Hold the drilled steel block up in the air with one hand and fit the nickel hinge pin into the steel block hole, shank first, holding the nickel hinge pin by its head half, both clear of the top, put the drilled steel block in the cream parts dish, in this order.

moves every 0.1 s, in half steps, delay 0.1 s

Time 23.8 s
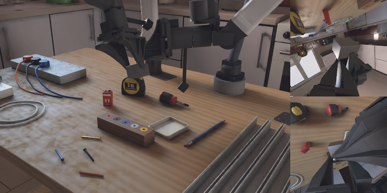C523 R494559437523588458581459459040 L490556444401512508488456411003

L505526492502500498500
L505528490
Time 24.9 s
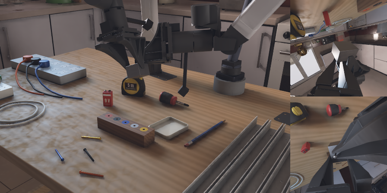C523 R494559437523588458581459459040 L490558444401510508488457410013

L529498493
L558490488500498496500
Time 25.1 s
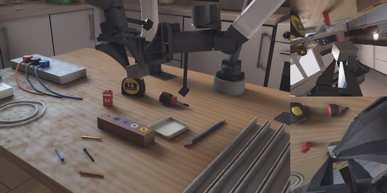C523 R494559437523588458581459459040 L492557443401510509488457410013

L582486483499498492500
L595486480498500484500
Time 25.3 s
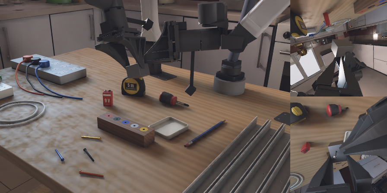C523 R494559437523588458581459459040 L499555442401512508487457410013

R511464489 L595490476499500476500
R519468476492502497500 L591492476499498468500
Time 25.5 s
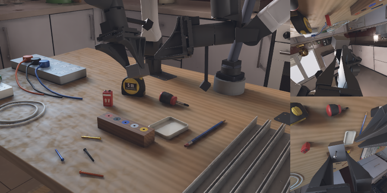C523 R494559437523588458581459459040 L508553440402519509483458411013

R529472459496508500500 L587492473498500464503
R543476436502512500500 L581490475498500462500
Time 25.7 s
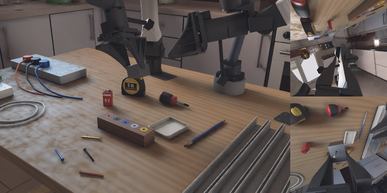C523 R496559436521589459581461456040 L516553437405531509478459411016

R555484423506514499500 L579486476500498464500
R561494418508516499500 L577484476500498466500
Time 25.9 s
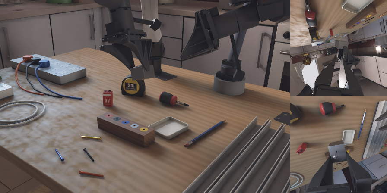C523 R500560429517591463579464450040 L524553435411544508473462412016

R562504424510516499500 L575484474500500466504
R560512432512516499500 L577486472502500464500
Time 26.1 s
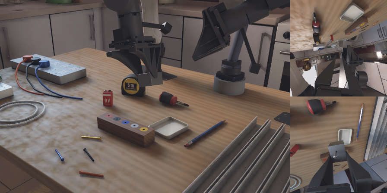C523 R505563423514593467576469443040 L532552432417555507469464412020

R555518438512516501500 L578488468502498464500
R546522449512516501500 L576494466498500462500
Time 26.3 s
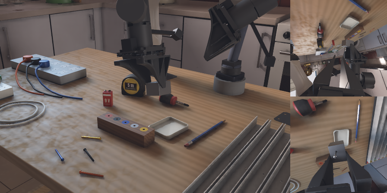C523 R510567417511596473573474437040 L539552428424565507465468412020

R537522460512516501500 L570496469498502462503
R525516473510514499500 L555494478499502470500
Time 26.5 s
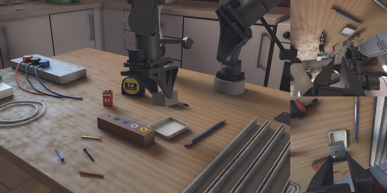C523 R513572414508597478570479432040 L546552425434575506460471413023

R518508482506510499500 L538494488500500478500
R513494489 L521496496500500486500
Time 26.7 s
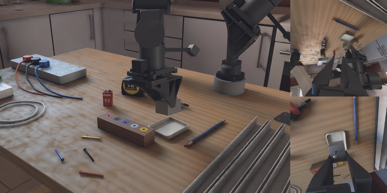C523 R514576412507598482568482428040 L550552424440579506458474413023

hold
hold
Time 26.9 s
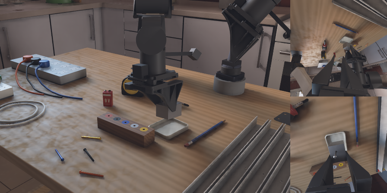C523 R514576412506598483567483428040 L551552423442581505457474413023

hold
R511480493500500498500
R513486493506502499500
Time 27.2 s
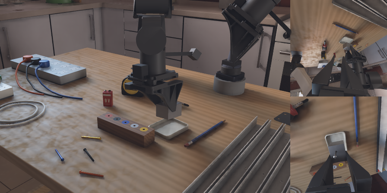C523 R514576412506598483567483428040 L551552423442581505457474413023

R513498493512502497500
R513508495518500498500
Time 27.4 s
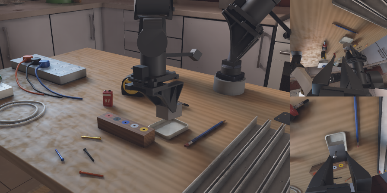C523 R514578412506599487567487427040 L551552423442581505457474413023

R510512497518500498500
R510508501514500498500
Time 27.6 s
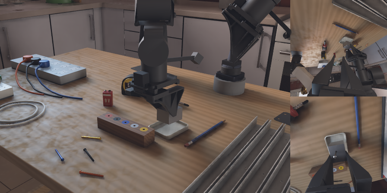C523 R515581411505600494567492426040 L551552423442581505457474413023

R509502509510500499500
R509496509508500499500
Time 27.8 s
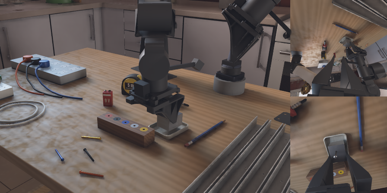C523 R515584410505600498567495426040 L551552423442581505457474413023

R505496507504500500500
R503504510
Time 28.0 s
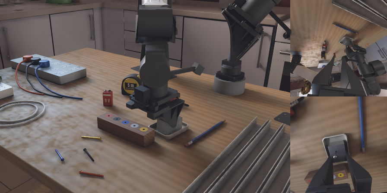C523 R515585409505600497567494426040 L551552423442581505457474413023

R502504514
R503502512506500501500
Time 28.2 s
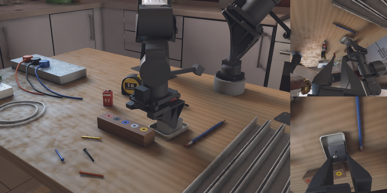C523 R514586409505600497567495426040 L551552423442581505457474413023

hold
hold
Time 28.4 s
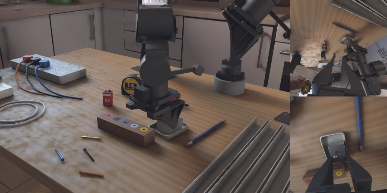C523 R514586409504600497567495426040 L551552423442581505457474413023

R501500506502500500500
R500502500500500500516
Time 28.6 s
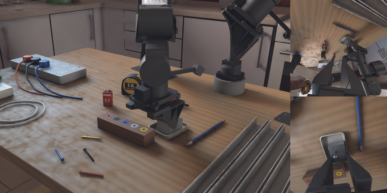C523 R514586409505600497567495426040 L551552423442581505457474413023

hold
hold
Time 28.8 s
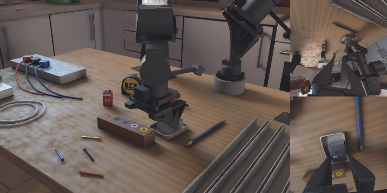C523 R514586409505600497567495426056 L551552423442581505457474413023

hold
R502498502500500500500
R502486502494500499500
